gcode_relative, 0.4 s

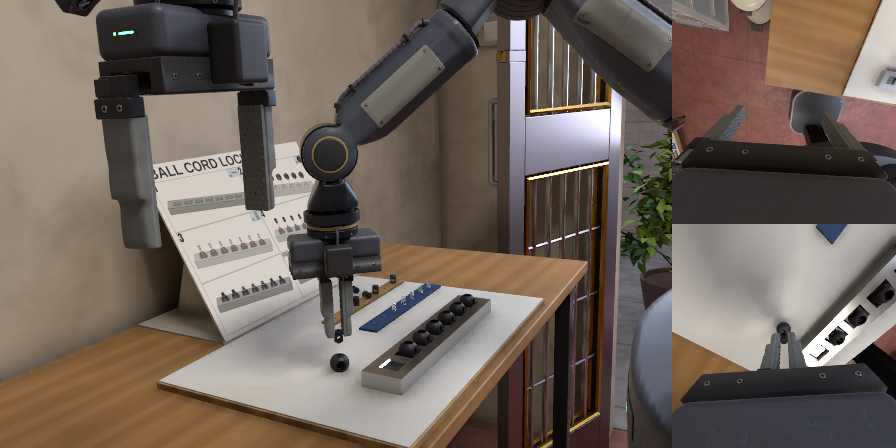R 524 -31 71, -1 0 -100, -80 -60 0, 10. L 418 342 297, 0 0 -100, 0 -100 0, 110. Camera 151 675 369, 45 -87 -20, -89 -45 -5

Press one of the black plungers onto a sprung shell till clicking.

T1 G91 G1 X-0.1 Y0.7 Z-10.1 A-0.1 B-0.2 C0.0 S6.6
